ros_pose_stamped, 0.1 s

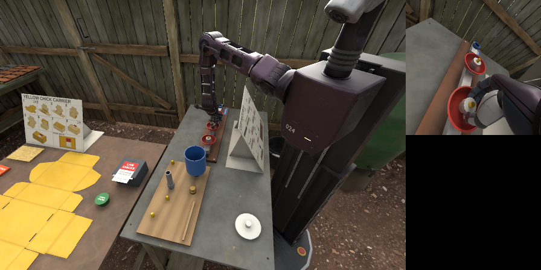R 107 -493 99, 12 6 -99, -89 -43 -14, 20, tips 11 22 104, 20 56 105, 5 54 104, -8 34 53, -18 33 48. Base. Camera 603 221 758, -39 -65 -65, -85 53 -3
pose: {position: {x: 0.1066, y: -0.4925, z: 0.0988}, orientation: {x: -0.846, y: 0.529, z: -0.038, w: 0.057}}
gripper: {position: 0.0200}
thumb: {thumb_x: 0.0108, thumb_y: 0.0225, thumb_z: 0.1040}
index: {index_x: 0.0198, index_y: 0.0559, index_z: 0.1050}
middle: {middle_x: 0.0049, middle_y: 0.0542, middle_z: 0.1044}
ring: {ring_x: -0.0085, ring_y: 0.0342, ring_z: 0.0533}
little: {little_x: -0.0178, little_y: 0.0331, little_z: 0.0482}
base: {forward: 0.0000, left: 0.0000, turn_left: 0.000}

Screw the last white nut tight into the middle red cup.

pose: {position: {x: 0.1070, y: -0.4935, z: 0.0993}, orientation: {x: -0.689, y: 0.721, z: -0.050, w: 0.047}}
gripper: {position: 0.0053}
thumb: {thumb_x: 0.0148, thumb_y: 0.0365, thumb_z: 0.1000}
index: {index_x: 0.0188, index_y: 0.0489, index_z: 0.1030}
middle: {middle_x: 0.0049, middle_y: 0.0513, middle_z: 0.1034}
ring: {ring_x: -0.0085, ring_y: 0.0342, ring_z: 0.0518}
little: {little_x: -0.0168, little_y: 0.0331, little_z: 0.0465}
base: {forward: 0.0000, left: -0.0001, turn_left: 0.000}
